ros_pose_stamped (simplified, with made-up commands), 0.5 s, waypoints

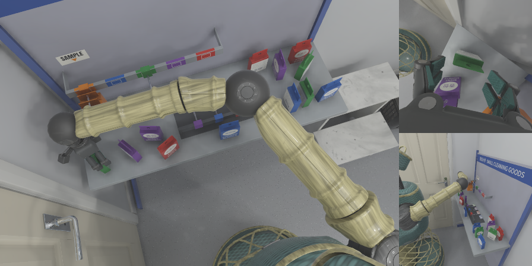R 697 375 121, 0 0 -100, 99 12 0, 90. Camera 257 143 1115, 33 -10 -94, -43 -90 -5
pose: {position: {x: 0.6970, y: 0.3748, z: 0.1209}, orientation: {x: 0.664, y: 0.748, z: 0.002, w: 0.002}}
gripper: {position: 0.0903}

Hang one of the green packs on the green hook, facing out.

pose: {position: {x: 0.6979, y: 0.3735, z: 0.0832}, orientation: {x: 0.665, y: 0.746, z: 0.002, w: 0.002}}
